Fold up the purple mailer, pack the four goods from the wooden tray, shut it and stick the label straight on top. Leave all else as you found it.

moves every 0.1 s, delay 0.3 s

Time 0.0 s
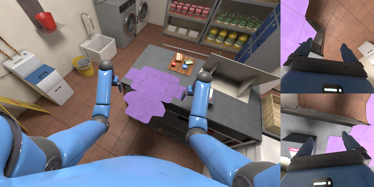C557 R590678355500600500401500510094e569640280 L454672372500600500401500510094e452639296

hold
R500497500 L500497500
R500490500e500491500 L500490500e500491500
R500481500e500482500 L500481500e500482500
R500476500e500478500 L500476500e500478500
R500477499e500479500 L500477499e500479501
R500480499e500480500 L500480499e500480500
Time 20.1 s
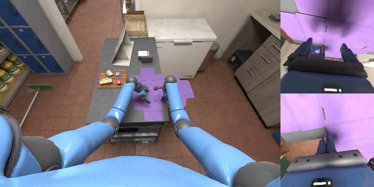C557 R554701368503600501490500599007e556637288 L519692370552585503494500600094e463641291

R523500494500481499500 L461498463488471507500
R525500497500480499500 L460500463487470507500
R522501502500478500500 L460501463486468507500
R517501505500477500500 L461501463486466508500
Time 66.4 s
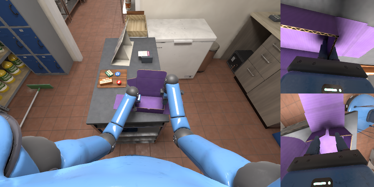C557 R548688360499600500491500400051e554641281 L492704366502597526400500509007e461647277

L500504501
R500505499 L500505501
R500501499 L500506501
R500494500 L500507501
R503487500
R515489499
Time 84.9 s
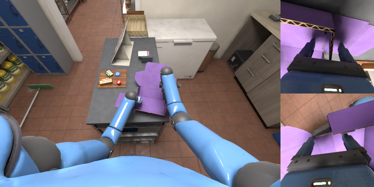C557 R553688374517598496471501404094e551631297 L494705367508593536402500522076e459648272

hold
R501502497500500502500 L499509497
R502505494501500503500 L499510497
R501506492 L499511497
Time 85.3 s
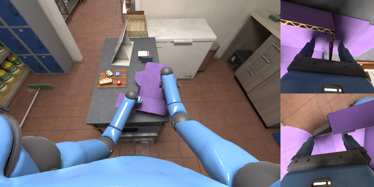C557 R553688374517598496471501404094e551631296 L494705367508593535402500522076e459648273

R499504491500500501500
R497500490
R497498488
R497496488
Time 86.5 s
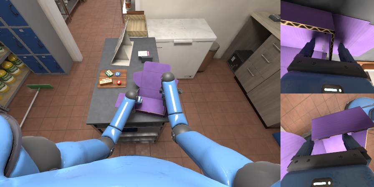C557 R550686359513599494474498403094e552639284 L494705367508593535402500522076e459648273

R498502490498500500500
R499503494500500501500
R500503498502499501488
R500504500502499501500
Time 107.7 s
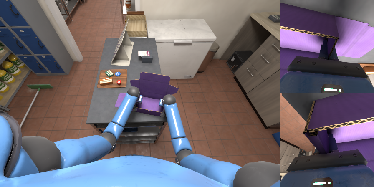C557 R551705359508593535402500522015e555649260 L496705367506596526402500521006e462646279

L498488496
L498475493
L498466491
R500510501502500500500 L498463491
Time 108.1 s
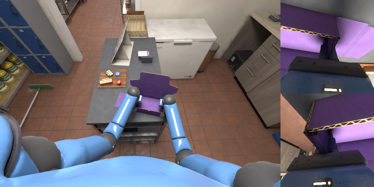C557 R550705358507593535402500521014e555649258 L495703365505596526402500521009e461647276

L496465493499500500508
L482476500497500501500
L467489508495500501500
L460496512495500501500
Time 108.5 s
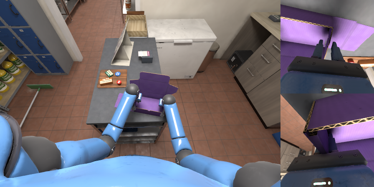C557 R550705358508593535402501521013e555649259 L494688361506596526402500521036e460648274

L459498513495500501500
L459501514495500501500
R501510501 L461506515495500501500
L462510515495500502500
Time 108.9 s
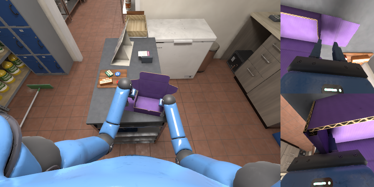C557 R550705358508593535402500521013e555649259 L480682363505598520402500521037e457647279

L463513516495500502500
L465516517495500502500
L467519517495500501500
L472526514496500501500
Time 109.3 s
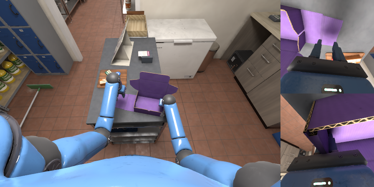C557 R550705358508593535402500521013e555649259 L462685369503599512402501521037e453644286

L478531510496500502500
L487531506495500502500
L495527503496500501500
L500516501498500501500
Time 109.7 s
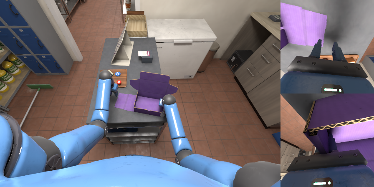C557 R550705358508593535402500521013e555649259 L449695375502600505402501521037e449640294

hold
hold
hold
hold
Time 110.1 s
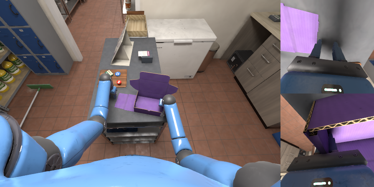C557 R550705358508593535402500521013e555649259 L446704376500600500402500521037e449639297

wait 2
L499501502
L498502502500499500500
L499507501
L502511500
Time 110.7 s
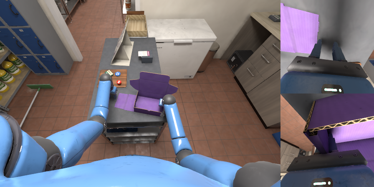C557 R550705358508593535402500521013e555649259 L446703376500600500402500521037e449639297

L504509501
L506506501
L507503500
L508502500
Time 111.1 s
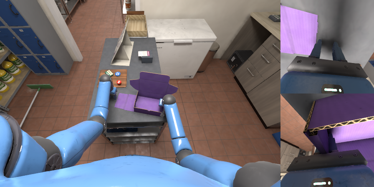C557 R550705358508593535402500521013e555649259 L446706376500600500402500520037e449639297

L506501501
L505500501
L504498501
L505496500
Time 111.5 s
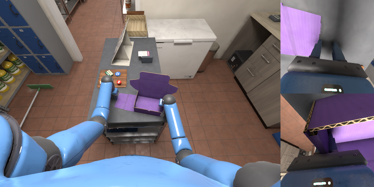C557 R550705358508593535402501521013e555649259 L448707375500600501402500520035e450639296

L505494500
L506492500
L507489500498500496500
L508487500498500493500
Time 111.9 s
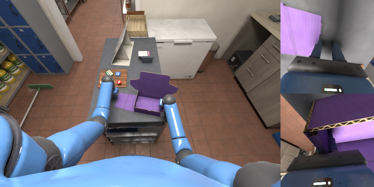C557 R551705358508593535402501521013e555649259 L449705375499600501402499520035e450639296

L510487499498501492500
L512488498498501492500
L515489498498500493500
L517491497498500495500
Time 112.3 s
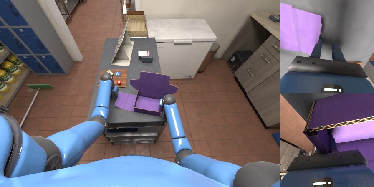C557 R551705358508593535402501521013e555649259 L450700375505600499402505520035e449639296

L520496497
L522503497
L522514497500500502500
L519521497501500505500
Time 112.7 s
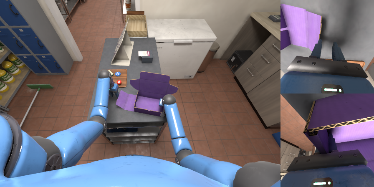C557 R551705358508593535402501521013e556649259 L455694374512599498403513520035e450639296

L516525497501500506500
L514530498501500506500
L509527500501500507500
L506514501501500506500
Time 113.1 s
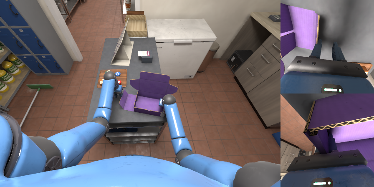C557 R550705359508593535402500521013e555649260 L462697373509600499403509521036e453640295

L509506500
L512502499
L509500499
L507499500
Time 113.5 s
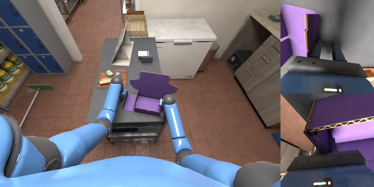C557 R550705358508593535402500521013e555649259 L466707371501600500402501521037e456641293

L507497500
L507495500
L507494500499500498500
L507493500499500497500
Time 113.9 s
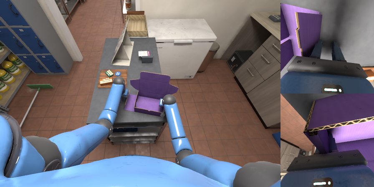C557 R551705358508593535402501521013e556649259 L468706371499600500402499521034e457641293

L508491500499500494500
L509490499499500492500
L510490499500499491500
L511490499501499489511
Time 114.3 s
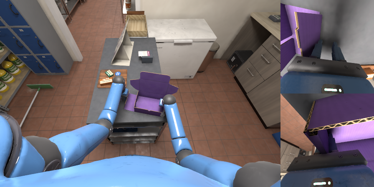C557 R551705358508593535402501521013e556649259 L468703371501600500402501521034e456641293

L513489499502499487500
L514488498503499487500
L516486498504499488500
L519487497504498488500
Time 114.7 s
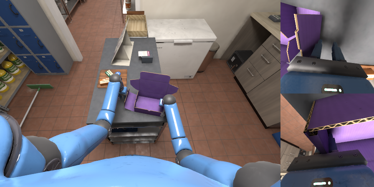C557 R551705358508593535402501521013e556649259 L470697371515599501403514520035e454642291

L520485498504498489500
L520484498503499490500
L520486498501499493500
L521490497499499496500
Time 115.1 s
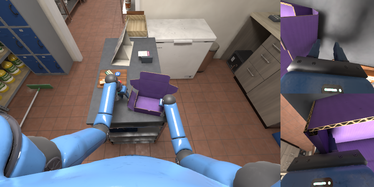C557 R550705358508593535402500521013e555649259 L476691369532595508406530519045e453644285

L523497497
L523502497
L522504498
L522505498
